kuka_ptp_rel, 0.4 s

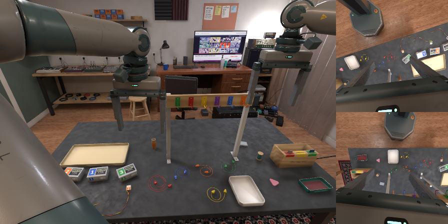R joints 128 14 -104 74 -54 97 -123, 618 -49 436, 0 0 -100, 0 100 0, 128. L joints -19 134 28 107 130 -81 31, 500 386 374, 0 0 -100, 0 100 0, 128. Torso joints 669. Camera 60 250 670, 88 10 -47, 11 -99 0

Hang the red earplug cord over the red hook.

R: PTP_REL {A1 0.09, A2 -0.02, A3 0.09, A4 -0.21, A5 0.03, A6 0.22, A7 -0.09}
L: PTP_REL {A1 0.10, A2 -0.01, A3 0.02, A4 -0.06, A5 0.05, A6 -0.14, A7 -0.05}
SET_torso({t1 -35.1})
